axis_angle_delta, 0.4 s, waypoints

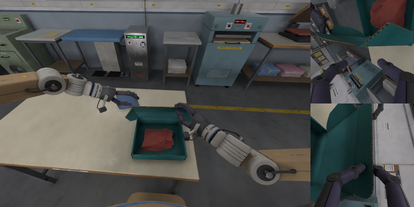R 433 -70 302, 78 60 -18, 22 1 98, 0, tips 0 -2 143, 0 15 147. L 494 140 284, 24 -80 -55, 21 60 -78, 62, tips 0 40 146, 0 -39 147. Base. Camera 95 5 678, 70 4 -71, 6 -100 0

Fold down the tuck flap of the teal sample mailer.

right position: 0.2 -0.1 -1.6; rotation: 0.04 -1.00 -0.04 8.5; gripper: 0.0; thumb: 0.0 0.1 0.0; index: 0.0 -2.0 -0.9
left position: 0.1 0.6 -0.5; rotation: 0.38 0.92 0.02 6.9; gripper: 6.2; thumb: 0.0 0.0 0.0; index: 0.0 0.0 0.0
base: 0.0 0.0 0.0
